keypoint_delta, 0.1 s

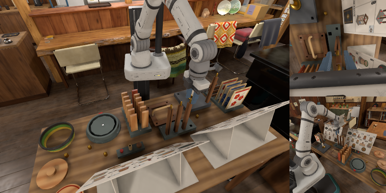R 201 442 475, 1 100 0, 34 0 -94, 32. Base. Camera 693, -1 67 74, 100 2 0

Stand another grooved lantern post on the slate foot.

R500529500500500499500500499 B500500500
